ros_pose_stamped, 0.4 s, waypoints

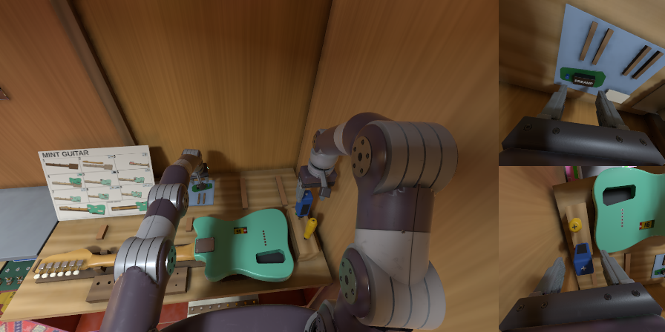R 431 -250 254, 1 0 -100, 0 100 0, 66. L 718 152 63, 35 4 -94, -12 99 -1, 54. Base. Camera 26 -9 807, 71 -7 -70, -10 -99 0
right_pose: {position: {x: 0.4310, y: -0.2499, z: 0.2542}, orientation: {x: 0.001, y: 1.000, z: 0.000, w: 0.007}}
right_gripper: {position: 0.0662}
left_pose: {position: {x: 0.7181, y: 0.1525, z: 0.0633}, orientation: {x: -0.062, y: 0.982, z: 0.008, w: 0.180}}
left_gripper: {position: 0.0544}
base: {forward: 0.0000, left: 0.0000, turn_left: 0.000}

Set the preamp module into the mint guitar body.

right_pose: {position: {x: 0.4310, y: -0.2500, z: 0.2541}, orientation: {x: 0.001, y: 1.000, z: 0.000, w: 0.007}}
left_pose: {position: {x: 0.7180, y: 0.1534, z: 0.0332}, orientation: {x: -0.062, y: 0.981, z: 0.007, w: 0.182}}
base: {forward: 0.0000, left: -0.0002, turn_left: 0.000}
